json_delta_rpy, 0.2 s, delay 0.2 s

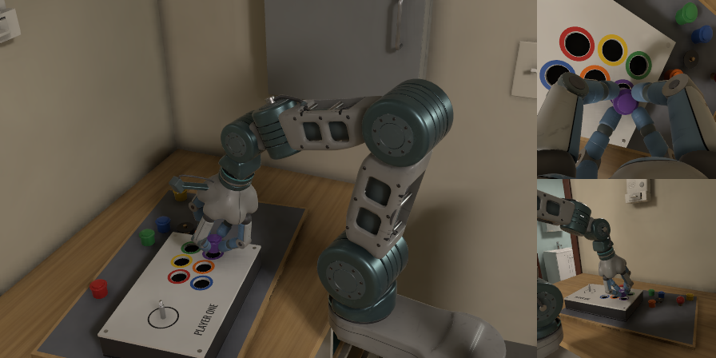R 525 -125 109, 36 -10 -93, -26 -97 1, 29, tips 0 -25 157, 22 0 156, 0 23 156, -23 0 156. Base. Camera 77 755 821, 30 -80 -51, -94 -33 -4

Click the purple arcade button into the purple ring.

{"arm": {"position": {"x": 1.4, "y": -0.1, "z": -7.8}, "grip": 0.09}}
